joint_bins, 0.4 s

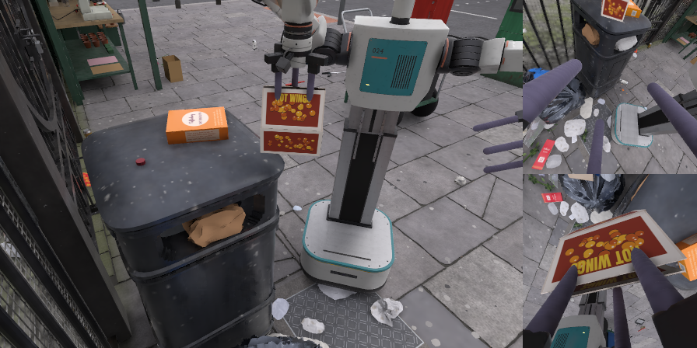R joints 148 41 43 93 -16 -108 29, 578 -283 1282, -1 0 -100, 62 -79 -1, 74. L joints 122 70 55 102 3 -76 -32, 555 203 1197, -3 -88 -47, -87 -21 45, 112. Torso joints 823. Camera 1343 -165 1623, -77 -20 -60, -26 97 0

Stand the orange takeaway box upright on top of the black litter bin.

126 147 115 105 119 113 117 157 117 105 146 118 162 142 117 246 129
